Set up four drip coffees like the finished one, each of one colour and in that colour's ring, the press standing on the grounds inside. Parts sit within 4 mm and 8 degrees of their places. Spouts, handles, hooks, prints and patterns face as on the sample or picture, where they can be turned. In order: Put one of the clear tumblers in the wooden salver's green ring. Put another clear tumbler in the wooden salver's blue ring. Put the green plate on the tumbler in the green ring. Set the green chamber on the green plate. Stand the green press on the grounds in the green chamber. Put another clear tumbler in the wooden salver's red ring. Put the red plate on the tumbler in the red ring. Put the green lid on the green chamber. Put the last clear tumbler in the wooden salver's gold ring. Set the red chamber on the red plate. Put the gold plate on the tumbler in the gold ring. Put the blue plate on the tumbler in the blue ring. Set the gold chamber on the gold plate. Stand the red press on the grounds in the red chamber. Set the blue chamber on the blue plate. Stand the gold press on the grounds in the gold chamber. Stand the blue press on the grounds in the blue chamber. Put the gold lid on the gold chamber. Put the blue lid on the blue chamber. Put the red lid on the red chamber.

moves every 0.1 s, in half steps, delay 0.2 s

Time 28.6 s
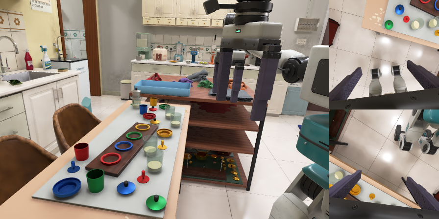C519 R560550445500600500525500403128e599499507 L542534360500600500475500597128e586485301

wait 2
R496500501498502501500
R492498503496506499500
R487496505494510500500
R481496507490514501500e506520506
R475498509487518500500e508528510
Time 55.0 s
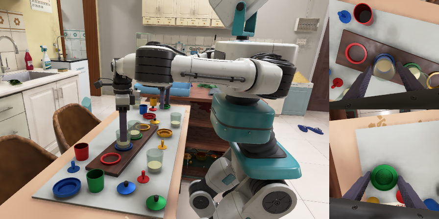C519 R505602571500600500460500408074e578520581 L464589432500600500480500598070e496512365

R481450441500506500500 L499468498
R475456417500508500500 L500470494500500500495
R471466404500510500500 L496474482
R471474398497510499500e433486491 L494478470e502494489
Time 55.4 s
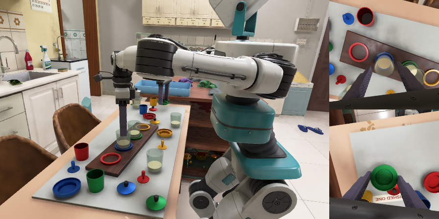C519 R501592559500600501456500410074e573520581 L464583432500600500480500598070e496508364

R469478394497512499500 L493486456e510496467
R467480395498512501500 L490492442e515494457
R469484394498512501500 L486498431
R467484395498512501500 L486504424
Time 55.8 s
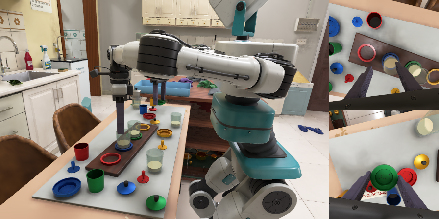C519 R494587536500600500449500414074e557516578 L462579423500600500480500598065e499507357

R469484394500514500500 L485506421
R469486394500514500500 L485510421
R467486395498512501500e415484445 L485512421
R467484395498512501500e423478442 L485514421
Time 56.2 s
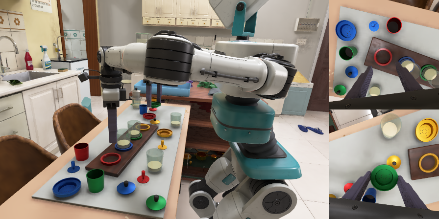C519 R488584513500600501440501420074e537514569 L459581406500600501480499598065e504509345

R468482397499512503500 L486514422
R469484394498512501500 L486516424
R469486394498512501500 L488520430
R467486395500512500500 L488522436
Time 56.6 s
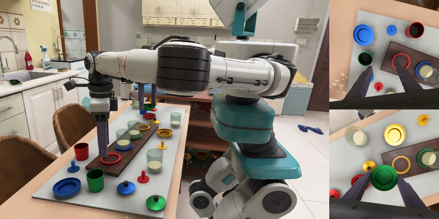C519 R481580490500600500433500426074e520510554 L456584389500600501480499598065e510511336

R468488397500510500500 L491520450
R471492398499508503500 L494520466
R473498412499508503500 L495518480
R477506429499506503500 L497514491
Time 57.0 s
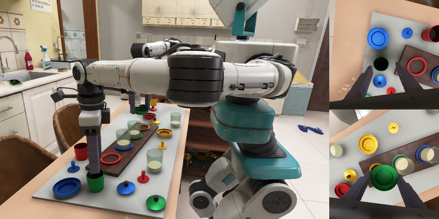C519 R474578467501600501428501431074e508509534 L454588378500600500480500598065e513513331

R484512455
R492514477498502501500
R497510492
hold
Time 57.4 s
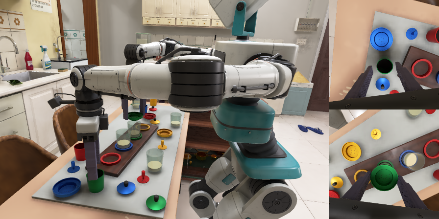C519 R471580456500600500425500433074e504510524 L454590376500600500480500598065e513514331

hold
hold
R501508502 L501510502
R501516502 L499522504
R501520502 L501530502
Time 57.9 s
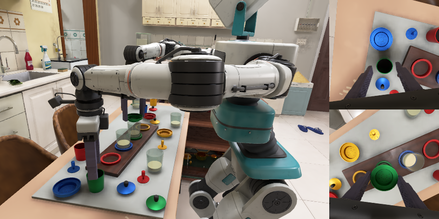C519 R471581456500600500425500434074e504511524 L454591376500600500480500598065e513514331

R500520500 L500530500
R500518500 L500524500
R500512500500500500512e499500498 L500518500500500500479
R500506500e499498498 L500510500
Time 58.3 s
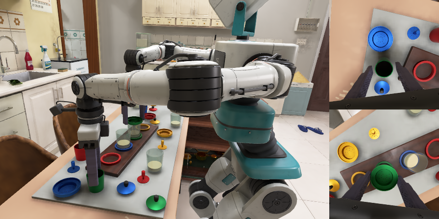C519 R471585456500600500425500434074e504513524 L454597377500600500480500598065e513517332

Re500500500
hold
R500502500
L500500500
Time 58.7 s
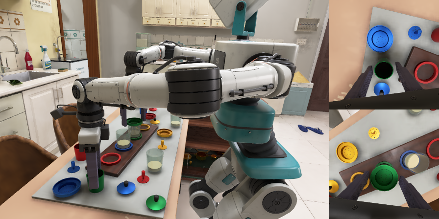C519 R471586456500600500425500434086e504513524 L454598377500600500480500598048e513517332

hold
L500500500500500500495
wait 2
R500490500 L500494500
R499480503 L500486500
R498470507 L501474502e499480503
R498468518500500500460 L501462504e499476503
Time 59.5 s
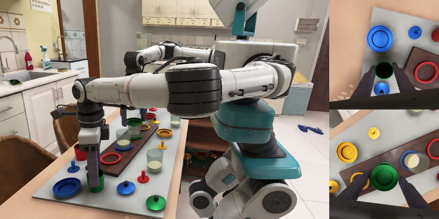C519 R471585456500600500425500434086e504512524 L454598377500600500480500598048e513517331

R494470542501500502460 L502450512e499482503
R490474567501500502460 L505444520e498480505
R488478587 L507446532
R486480600502500499460 L508450542
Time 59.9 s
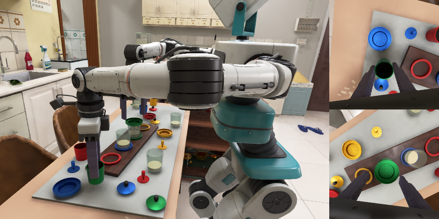C519 R470578463499600500425499434086e506509531 L454589378500600500480500598048e513512332

R486484605502500499471 L512454553
R486486605 L514460563
R486486605503500501500e538490554 L516470571
R486486605 L516476577
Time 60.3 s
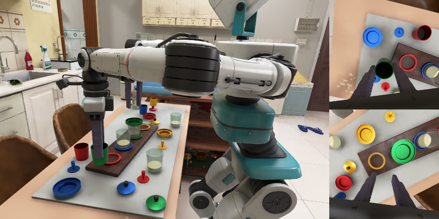C519 R467574484499600500425500434031e514508546 L456578388500600500480500598048e510508337

R486484605503500501500 L517482579
R484486605503500501500 L518488581
R484486605503500501500 L518490581
R486486605503500501500 L518490581e477484555
